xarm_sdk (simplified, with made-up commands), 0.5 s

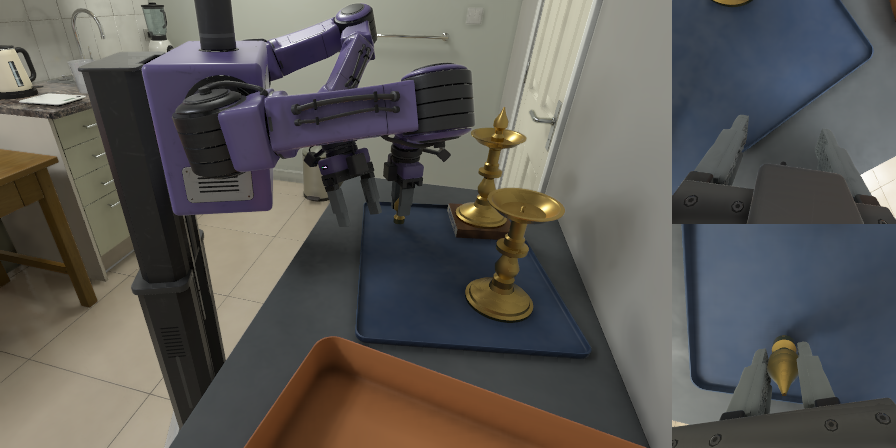R 425 35 909, 0 0 -100, 15 -99 0, 29. L 296 -104 973, 24 -39 -89, -85 -53 0, 72. Base. Camera 158 -784 1351, 12 86 -50, 99 -13 1
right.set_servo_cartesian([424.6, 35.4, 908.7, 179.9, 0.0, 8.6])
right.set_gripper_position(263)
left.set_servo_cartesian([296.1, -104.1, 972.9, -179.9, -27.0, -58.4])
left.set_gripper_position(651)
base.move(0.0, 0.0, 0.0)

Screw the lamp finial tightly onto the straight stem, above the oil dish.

right.set_servo_cartesian([456.9, -43.5, 1003.6, 180.2, -0.2, 26.6])
right.set_gripper_position(174)
left.set_servo_cartesian([308.2, -111.6, 969.7, -179.6, -28.0, -58.5])
